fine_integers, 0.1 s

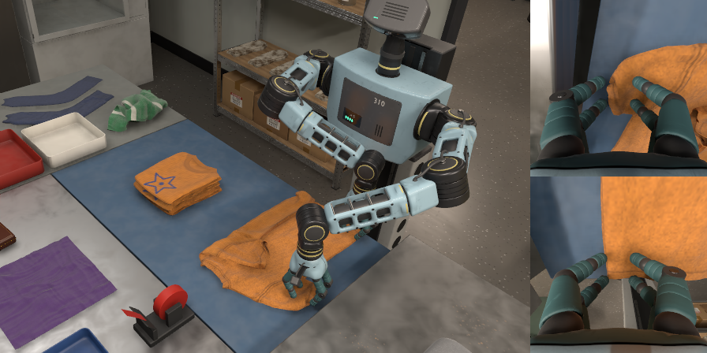R 274 130 25, 0 0 -100, 0 -100 0, 29, tips 19 -23 131, 19 23 131, -19 23 131, -19 -22 132. L 560 194 34, -2 6 -100, 30 -95 -6, 35, tips 19 26 131, 19 -25 131, -19 -25 131, -19 25 132. Base. Camera 1254 651 994, -59 -53 -60, -70 71 7
27353,12984,2518,31399,11,44,2905,1865,-2266,13127,1857,2259,13094,-1857,2275,13093,-1857,-2247,13151,55958,19351,3403,-30418,-4742,141,3465,1874,2559,13113,1857,-2527,13125,-1857,-2515,13131,-1857,2532,13157,0,0,0

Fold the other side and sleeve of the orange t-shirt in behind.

27351,13052,1766,31403,18,52,2923,1866,-2274,13123,1857,2210,13085,-1857,2302,13089,-1857,-2261,13146,56096,19335,2111,-30416,-4737,114,3496,1874,2581,13109,1857,-2514,13117,-1857,-2448,13123,-1857,2468,13149,15,-26,3
